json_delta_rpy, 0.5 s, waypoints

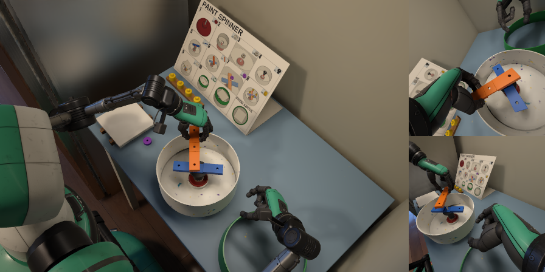R 460 -237 173, -32 55 -77, 86 51 1, 25, tips 15 19 124, 15 75 126, 6 43 74, -10 40 66, -21 39 60. L 486 16 177, -2 -1 -100, -78 63 1, 24, tips 15 -26 124, 23 -64 126, 6 -65 125, -10 -43 56, -22 -42 51. Base. Camera 131 -439 1096, 35 40 -85, 77 -64 1

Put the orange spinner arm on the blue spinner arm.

{"right": {"position": {"x": 0.0, "y": 0.1, "z": 0.0}, "thumb": {"thumb_x": 0.1, "thumb_y": 0.7, "thumb_z": 0.0}, "index": {"index_x": 0.0, "index_y": -0.1, "index_z": 0.0}, "middle": {"middle_x": 0.0, "middle_y": 0.3, "middle_z": -0.5}, "ring": {"ring_x": 0.0, "ring_y": 0.1, "ring_z": -0.8}, "little": {"little_x": 0.2, "little_y": 0.0, "little_z": 0.1}}, "left": {"position": {"x": -14.1, "y": -40.1, "z": -19.2}, "rotation": {"roll": -0.4, "pitch": 0.1, "yaw": -4.4}, "grip": 0.09, "thumb": {"thumb_x": 4.9, "thumb_y": -35.9, "thumb_z": -14.1}, "index": {"index_x": -2.5, "index_y": 19.3, "index_z": -7.0}, "middle": {"middle_x": -0.8, "middle_y": 15.0, "middle_z": -6.9}, "ring": {"ring_x": -0.1, "ring_y": -0.2, "ring_z": -0.1}, "little": {"little_x": 0.5, "little_y": 0.4, "little_z": 0.3}}}
